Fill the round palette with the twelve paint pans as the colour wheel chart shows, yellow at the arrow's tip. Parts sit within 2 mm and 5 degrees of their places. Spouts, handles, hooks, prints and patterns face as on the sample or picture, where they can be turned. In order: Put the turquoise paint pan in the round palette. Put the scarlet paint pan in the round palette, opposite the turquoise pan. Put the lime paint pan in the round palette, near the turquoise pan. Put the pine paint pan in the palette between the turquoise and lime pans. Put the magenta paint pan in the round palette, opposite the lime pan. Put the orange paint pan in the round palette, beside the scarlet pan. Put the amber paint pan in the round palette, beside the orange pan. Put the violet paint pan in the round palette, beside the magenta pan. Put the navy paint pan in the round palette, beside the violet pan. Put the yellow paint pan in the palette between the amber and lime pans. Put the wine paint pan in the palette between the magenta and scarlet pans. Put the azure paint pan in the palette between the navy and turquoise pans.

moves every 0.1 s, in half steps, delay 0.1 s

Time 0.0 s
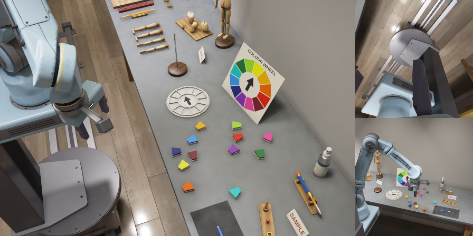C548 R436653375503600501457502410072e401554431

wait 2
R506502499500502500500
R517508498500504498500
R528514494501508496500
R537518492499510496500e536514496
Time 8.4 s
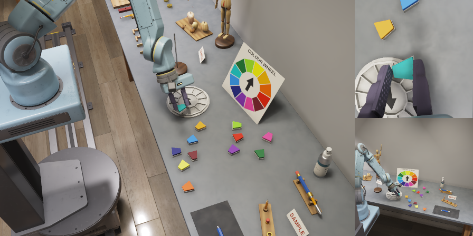C548 R482717452524584451410500456029e442608518

R479522540500506500500
R486522524
R496514509500502500500
hold
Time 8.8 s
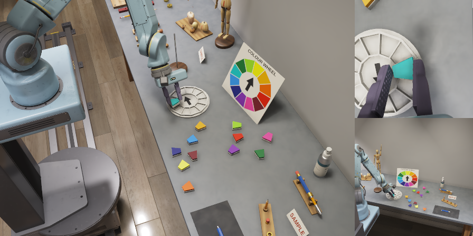C548 R477721462522584450408501460029e439610523

hold
R499500504500500502500
R498500508497500503500
R499504506
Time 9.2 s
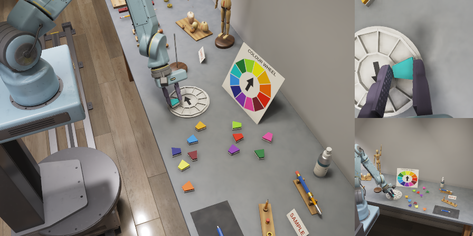C548 R477722463522584450408500460029e439610523

R499508504
R500512500
R500512500
R500512500
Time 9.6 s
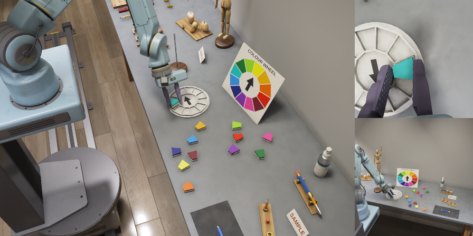C548 R477723463521583449408499460029e439611523

R500512500
R500508500
hold
hold
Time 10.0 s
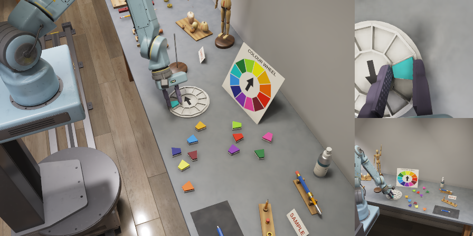C548 R477725463521583449408499460029e439614524

R500502500500500500510
R500502500500500500505
hold
hold
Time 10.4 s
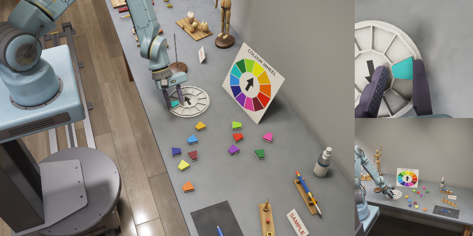C548 R477726463521583449408499460037e439614524

hold
hold
R498488500
R500474498500500500505
R513466489
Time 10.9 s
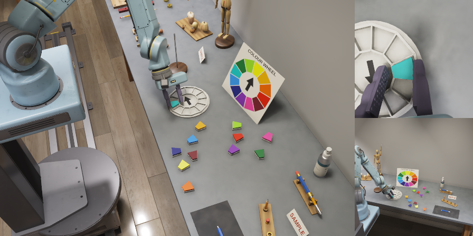C548 R476725463521583449408499460034e439613524

R530466476500502500500
R550470462502504500500
R566474451502506500500
R572484447
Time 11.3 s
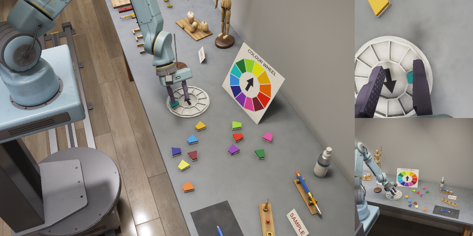C548 R483718459520584449408499462039e443604514

R574490447500504500500
R574494447500504500500
R574496445502506498500
R574502445
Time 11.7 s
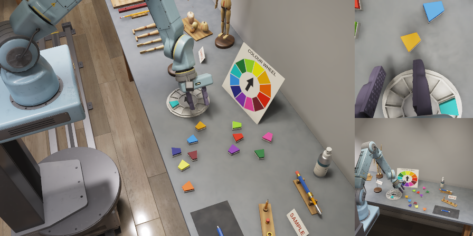C548 R498715447518584448406499465039e455601494

R574506443502504498500
R572510447502504498500
R572514447500504498500
R564520453500506500500
